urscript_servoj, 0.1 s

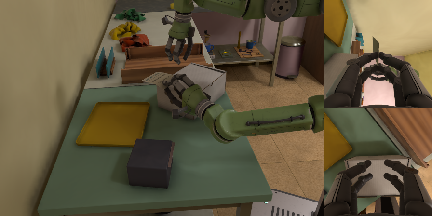R joints -19 -4 79 32 132 123 -102, 558 -60 171, 15 -4 -99, -24 -97 1, 28, tips 18 -22 147, 18 22 146, -18 22 147, -18 -21 146. L joints 20 -31 20 91 124 -60 92, 497 152 174, 87 -47 14, -8 13 99, 0, tips 19 7 146, 18 -5 145, -18 -5 146, -18 6 146. Torso joints 757. Base. Camera 151 911 615, 38 -75 -54, -91 -42 -5
servoj([-0.3238, -0.0715, 1.3811, 0.5528, 2.3077, 2.1477, -1.7717]) # right
rq_move(197) # right
set_thumb([0.018, -0.022, 0.147]) # right
set_index([0.018, 0.022, 0.146]) # right
set_middle([-0.018, 0.022, 0.147]) # right
set_ring([-0.018, -0.021, 0.146]) # right
servoj([0.3529, -0.5475, 0.3538, 1.5958, 2.1709, -1.0538, 1.5971]) # left
rq_move(255) # left
set_thumb([0.019, 0.007, 0.146]) # left
set_index([0.018, -0.005, 0.145]) # left
set_middle([-0.018, -0.005, 0.146]) # left
set_ring([-0.018, 0.006, 0.146]) # left
set_torso([0.757])
set_base([0.000, 0.000, 0.0000])

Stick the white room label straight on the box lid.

rq_move(199) # right
set_thumb([0.018, -0.023, 0.147]) # right
set_middle([-0.018, 0.022, 0.146]) # right
set_ring([-0.018, -0.022, 0.147]) # right
servoj([0.1369, -0.5905, 0.3650, 1.6711, 2.1294, -0.7127, 1.3770]) # left
set_thumb([0.019, -0.002, 0.141]) # left
set_index([0.018, 0.007, 0.140]) # left
set_middle([-0.018, 0.010, 0.138]) # left
set_ring([-0.018, -0.009, 0.138]) # left
